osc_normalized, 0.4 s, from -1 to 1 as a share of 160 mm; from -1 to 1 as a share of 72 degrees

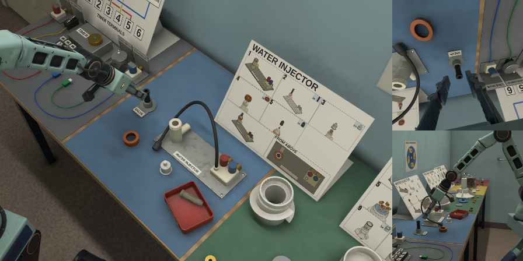R 589 -165 123, 51 -14 -85, 29 96 1, 43. Base. Camera -175 -672 1149, 55 21 -81, 37 -93 0

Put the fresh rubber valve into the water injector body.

[0.028, 0.001, -0.015, 0.000, 0.000, -0.003, 0.38, 0.000, 0.000, 0.000]
